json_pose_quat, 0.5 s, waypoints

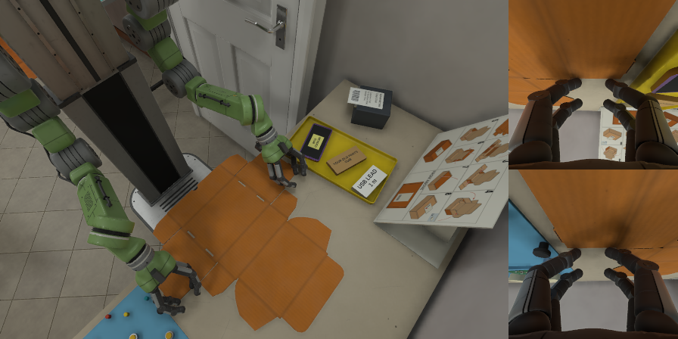R 560 -232 827, 67 2 -74, -2 100 1, 34, tips 18 -25 147, 18 25 146, -18 25 146, -18 -25 147. L 551 215 827, 67 2 -74, -3 100 0, 34, tips 18 25 147, 18 -25 147, -18 -25 147, -18 25 147. Base. Camera 753 -142 1578, -36 34 -87, 73 68 -4
{"right": {"position": [0.560, -0.232, 0.827], "rotation": [0.357, -0.009, 0.934, 0.007], "gripper": 0.034, "thumb": [0.018, -0.025, 0.147], "index": [0.018, 0.025, 0.146], "middle": [-0.018, 0.025, 0.146], "ring": [-0.018, -0.025, 0.147]}, "left": {"position": [0.551, 0.215, 0.827], "rotation": [0.362, -0.014, 0.932, 0.003], "gripper": 0.034, "thumb": [0.018, 0.025, 0.147], "index": [0.018, -0.025, 0.147], "middle": [-0.018, -0.025, 0.147], "ring": [-0.018, 0.025, 0.147]}, "base": [0.000, 0.000, 0.000]}

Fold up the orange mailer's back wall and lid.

{"right": {"position": [0.559, -0.233, 0.842], "rotation": [0.357, -0.005, 0.934, 0.005], "index": [0.018, 0.025, 0.147], "middle": [-0.018, 0.025, 0.147]}, "left": {"position": [0.551, 0.213, 0.842], "rotation": [0.362, -0.010, 0.932, 0.001], "gripper": 0.035, "thumb": [0.018, 0.026, 0.147]}}
